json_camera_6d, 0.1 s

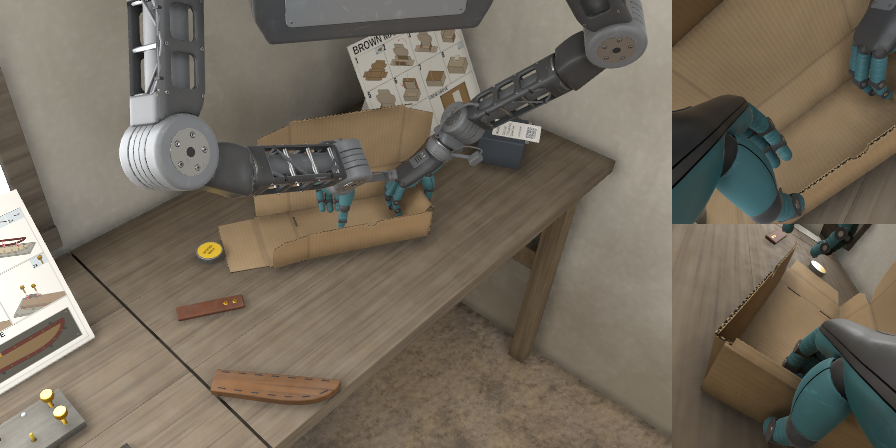R 166 -37 1498, -2 77 64, -96 16 -22, 39, tips 15 21 124, 21 75 125, 4 76 125, -12 74 121. L 5 -20 1345, -2 76 65, 23 63 -74, 36, tips 15 -21 124, 21 -73 125, 4 -73 126, -12 -73 122. Base. Camera 966, 1 -76 -65
{"right": {"position": [0.166, -0.037, 1.498], "rotation": [0.270, 0.624, -0.733, -0.962, 0.156, -0.222], "gripper": 0.039, "thumb": [0.015, 0.021, 0.124], "index": [0.021, 0.075, 0.125], "middle": [0.004, 0.076, 0.125], "ring": [-0.012, 0.074, 0.121]}, "left": {"position": [0.005, -0.020, 1.345], "rotation": [0.973, -0.133, 0.189, 0.230, 0.635, -0.738], "gripper": 0.036, "thumb": [0.015, -0.021, 0.124], "index": [0.021, -0.073, 0.125], "middle": [0.004, -0.073, 0.126], "ring": [-0.012, -0.073, 0.122]}, "base": [0.000, 0.000, 0.000]}

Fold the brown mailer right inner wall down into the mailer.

{"right": {"position": [0.173, -0.037, 1.500], "rotation": [0.267, 0.622, -0.736, -0.964, 0.163, -0.211], "gripper": 0.025, "thumb": [0.015, 0.025, 0.123], "index": [0.021, 0.072, 0.125], "middle": [0.004, 0.074, 0.125], "ring": [-0.012, 0.072, 0.121]}, "left": {"position": [0.005, -0.021, 1.345], "rotation": [0.973, -0.133, 0.187, 0.229, 0.635, -0.738], "gripper": 0.036, "thumb": [0.015, -0.021, 0.124], "index": [0.021, -0.072, 0.126], "middle": [0.004, -0.073, 0.126], "ring": [-0.012, -0.073, 0.122]}, "base": [0.000, 0.000, 0.000]}
